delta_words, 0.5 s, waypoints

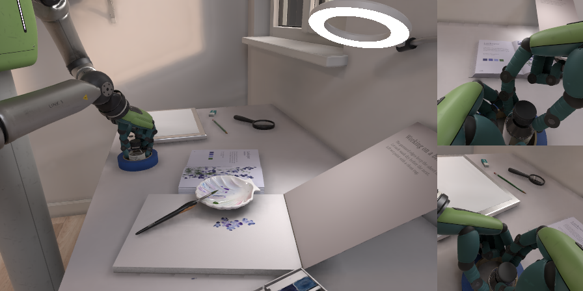R -239 315 822, -21 94 27, 79 0 62, 29, tips 16 25 124, 24 67 125, 6 70 125, -10 42 56, -22 42 51. L -241 354 835, 8 71 -70, -99 0 -10, 26, tips 16 -18 124, 15 -74 125, 7 -45 63, -10 -43 56, -22 -42 51. Camera 385, -1 37 93, 100 3 0

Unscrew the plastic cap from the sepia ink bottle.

R right 0 cw 35 open 12t499493500i500507500m500504500r500498508l501497506 L near 5 tipaway 0 open 3t500501500i500498500m500500500r500500500l500500500
